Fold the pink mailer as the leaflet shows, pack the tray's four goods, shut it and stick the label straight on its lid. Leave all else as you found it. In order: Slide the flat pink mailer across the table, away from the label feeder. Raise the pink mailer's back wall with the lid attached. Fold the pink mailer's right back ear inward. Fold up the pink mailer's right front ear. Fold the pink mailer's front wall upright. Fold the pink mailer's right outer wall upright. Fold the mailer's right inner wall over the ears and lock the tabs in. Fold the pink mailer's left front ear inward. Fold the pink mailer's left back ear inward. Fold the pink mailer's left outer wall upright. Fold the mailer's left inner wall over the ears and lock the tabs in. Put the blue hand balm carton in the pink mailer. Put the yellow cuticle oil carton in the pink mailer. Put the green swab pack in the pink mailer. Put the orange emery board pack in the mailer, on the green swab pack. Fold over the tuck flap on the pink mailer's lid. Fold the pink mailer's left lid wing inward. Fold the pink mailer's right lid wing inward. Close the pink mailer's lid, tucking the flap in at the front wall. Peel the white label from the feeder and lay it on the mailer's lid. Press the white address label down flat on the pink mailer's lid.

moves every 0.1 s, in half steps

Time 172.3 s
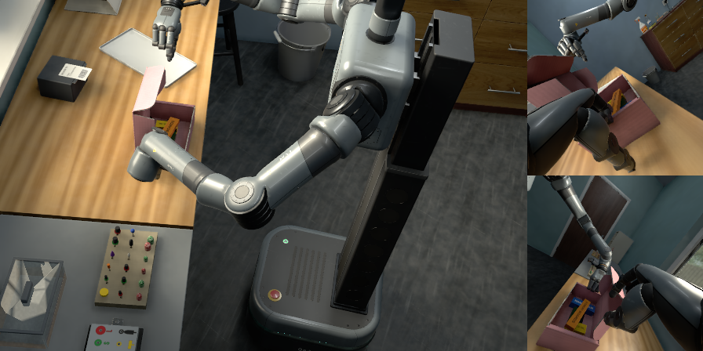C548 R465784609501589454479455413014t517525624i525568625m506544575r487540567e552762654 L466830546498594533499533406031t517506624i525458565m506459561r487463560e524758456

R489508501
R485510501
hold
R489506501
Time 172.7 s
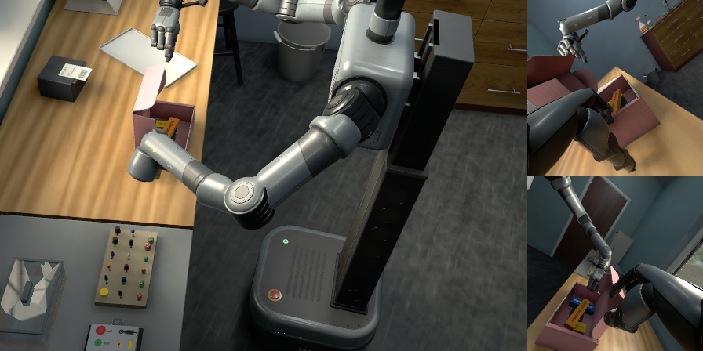C548 R464785609501589454479455413014t517525624i525568625m506544575r487540567e552761653 L466830546498594533499533406031t517506624i525458565m506459561r487463560e524758456

R492506502
hold
R492506502499502498500
Rt500499500i500502501m500499501
Rt500491501i501511502m500501511r500499505
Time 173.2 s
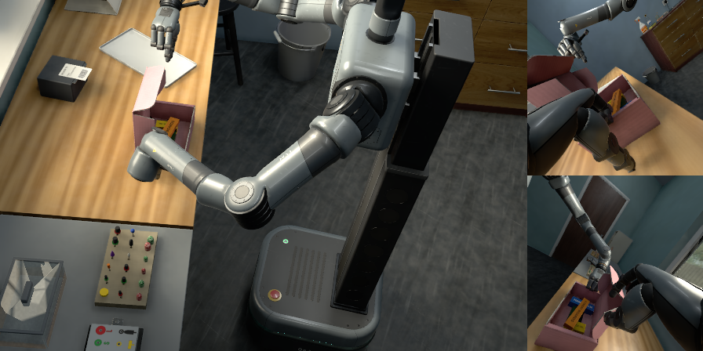C548 R464785609501588453478455414016t517524624i526569626m506544576r487540567e552762653 L466830546498594533499533406031t517506624i525458565m506459561r487463560e524758456

Rt500478502i502521502m500510532r500501524
Rt500469499i503531499m500538545r499528549
Rt500472496i503527496m500559535r496555547
Rm500551515r495562525
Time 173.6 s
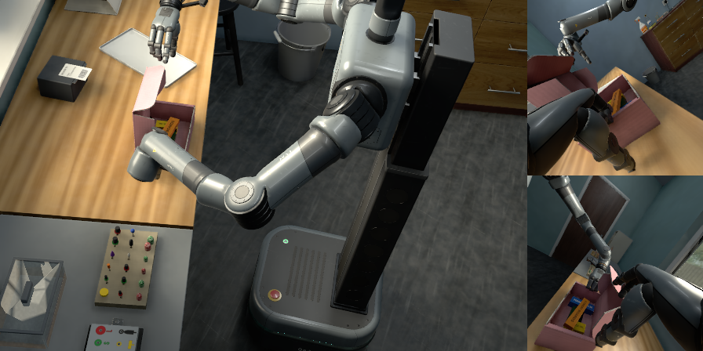C548 R464785609501588453478455414088t517492623i529602625m506590625r485579622e552762653 L466830546498594533499533406031t517506624i525458565m506459561r487463560e524758456

Rt500492498m500524501r497534506
Rm500509499r498516498
Rr499507498
hold
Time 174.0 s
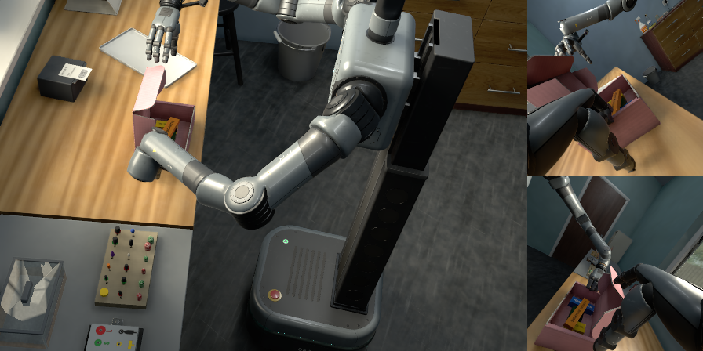C548 R464785609501588453478455414096t516487622i529603624m506606624r482605621e552762653 L466830546498594533499533406031t517506624i525458565m506459561r487463560e524758456

R487506497
R465508475497504490500
R443512448496508484500
R443526432498510483500
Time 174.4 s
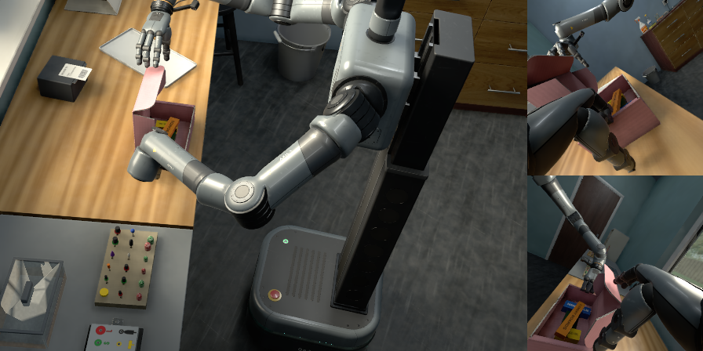C548 R457786601505587452472455415096t516487622i529603624m506607624r482606621e546760648 L466830546498594533499533406031t517506624i525458565m506459561r487463560e524758456

R460538430499510489500
R480530443
R492514457500504500500
R493504459498504501500
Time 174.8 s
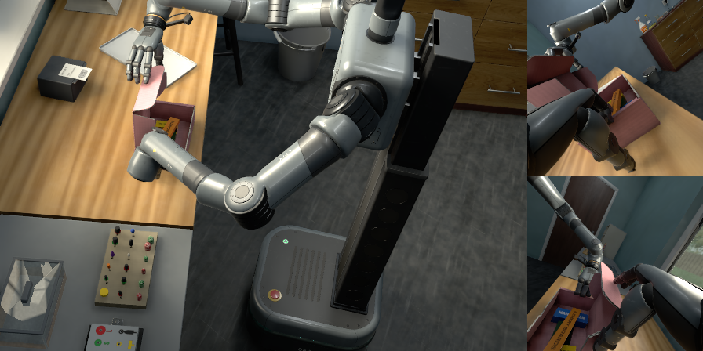C548 R454790589506587451467456417096t516486621i529603624m506607624r482606621e543762643 L466830546498594533499533406031t517506624i525458565m506459561r487463560e524758456

R491504460
R493516477502502499500t501502501
R500528496505500497500
R513528503501496497500t501503501e512506510
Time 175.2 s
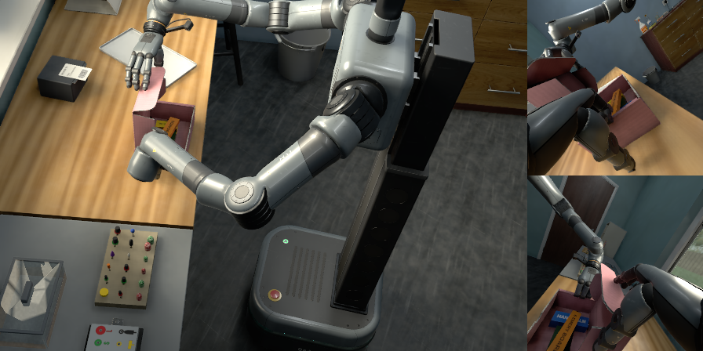C548 R455792585506588453466457416096t517486621i529605624m506607624r482607621e543764642 L466830546498594533499533406031t517506624i525458565m506459561r487463560e524758456

R523524502494490501500
R527522500494488501500t500503501
R527522500493490499500t500503501
R530528503492488502500
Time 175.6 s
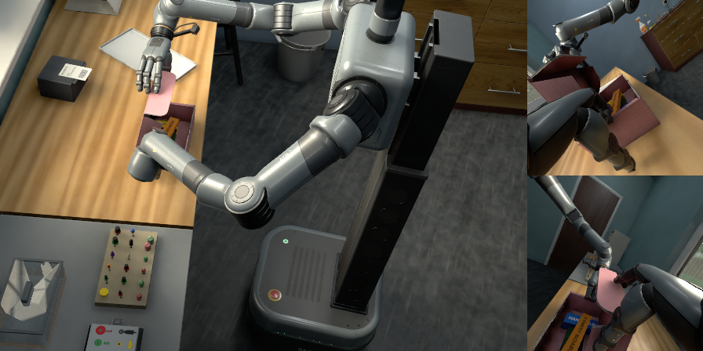C548 R462794585508585448473451417096t517487622i529605624m506608624r482607621e547767644 L466830546498594533499533406031t517506624i525458565m506459561r487463560e524758456

R533534503492488506500i500502499 L498534496
R533534503499488512500m500497501 L495526498502502495500
R530534503504490516500 L492516497508504494500
R526538503502488517500 L493506495512502494500
